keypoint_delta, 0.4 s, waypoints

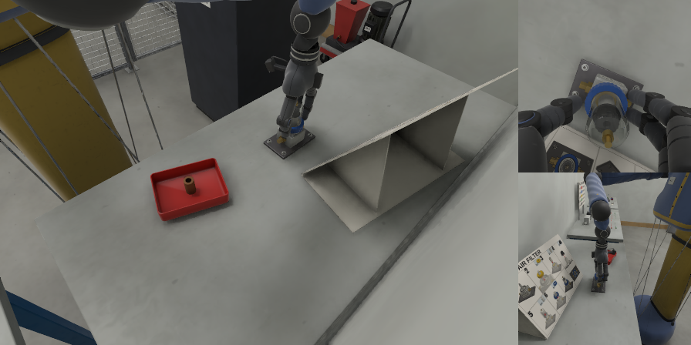R 109 515 585, 0 100 0, 48 0 88, 64, tips 0 -44 177, 15 43 178, -15 42 178. Camera 590, 3 78 62, 100 -4 0

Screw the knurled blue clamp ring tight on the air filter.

R501500501567499490432499510t500499500i500501500m500500500
